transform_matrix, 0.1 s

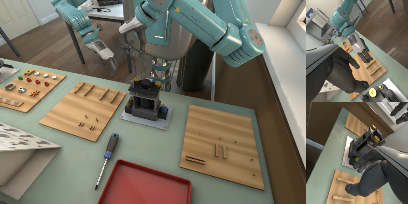R 372 -83 143, 0 0 -100, 16 99 0, 43, tips 14 18 124, 21 75 125, 4 75 125. L 380 68 279, 0 0 -100, -16 99 0, 24, tips 15 -20 125, 15 -73 125, 7 -44 74. Base. Camera 785 376 567, -59 -33 -74, -49 87 1
right matrix: -0.988 0.157 -0.002 0.372 0.157 0.988 -0.003 -0.083 0.002 -0.003 -1.000 0.143; gripper: 0.043; thumb: 0.014 0.018 0.124; index: 0.021 0.075 0.125; middle: 0.004 0.075 0.125
left matrix: -0.988 -0.157 -0.001 0.380 -0.157 0.988 -0.001 0.068 0.002 -0.001 -1.000 0.279; gripper: 0.024; thumb: 0.015 -0.020 0.125; index: 0.015 -0.073 0.125; middle: 0.007 -0.044 0.074
base: 0.000 0.000 0.000

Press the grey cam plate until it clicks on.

right matrix: -0.988 0.157 -0.003 0.372 0.157 0.988 -0.002 -0.084 0.002 -0.003 -1.000 0.143; thumb: 0.015 0.018 0.124
left matrix: -0.988 -0.157 -0.003 0.378 -0.157 0.988 -0.001 0.034 0.004 -0.001 -1.000 0.316; gripper: 0.023; thumb: 0.015 -0.020 0.124
